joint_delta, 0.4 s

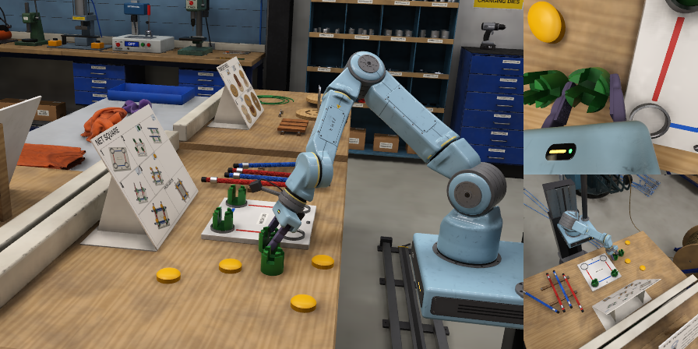R joints 30 51 64 125 83 -47 101, 554 144 40, 51 18 -84, 33 -94 0, 51. Torso joints 521. Camera 388 1427 616, 14 -94 -31, -99 -16 4

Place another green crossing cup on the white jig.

R653444569562546604302491
